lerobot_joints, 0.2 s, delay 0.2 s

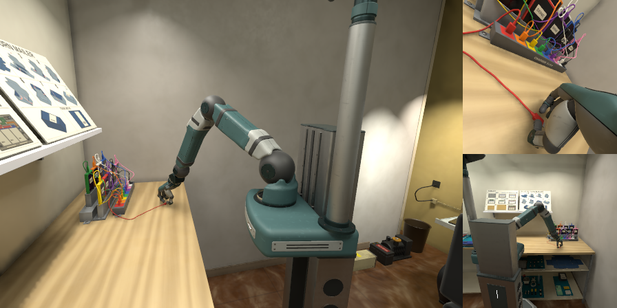R joints 43 51 99 -9 -6, 513 -415 1, -2 -7 -100, 78 -62 3, 7, tips 17 31 106, 18 63 107, 6 43 73. Torso joints 650. Base. Camera 251 696 501, -6 -98 -20, -100 6 3
{"j1.pos": 43.5, "j2.pos": 51.2, "j3.pos": 99.2, "j4.pos": -9.1, "j5.pos": -6.5, "grip.pos": 8, "thumb_x.pos": 17.3, "thumb_y.pos": 31.1, "thumb_z.pos": 105.7, "index_x.pos": 17.8, "index_y.pos": 63.5, "index_z.pos": 107.1, "middle_x.pos": 6.3, "middle_y.pos": 43.3, "middle_z.pos": 73.2, "t1.pos": 649.6, "forward.pos": 0.0, "left.pos": 0.0, "turn_left.pos": 0.0}

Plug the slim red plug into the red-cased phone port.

{"j1.pos": 43.4, "j2.pos": 52.3, "j3.pos": 98.8, "j4.pos": -9.9, "j5.pos": -6.4, "grip.pos": 5, "thumb_x.pos": 17.2, "thumb_y.pos": 33.6, "thumb_z.pos": 105.5, "index_x.pos": 18.0, "index_y.pos": 60.1, "index_z.pos": 106.9, "middle_x.pos": 6.4, "middle_y.pos": 43.4, "middle_z.pos": 72.1, "t1.pos": 649.6, "forward.pos": 0.0, "left.pos": 0.0, "turn_left.pos": 0.0}
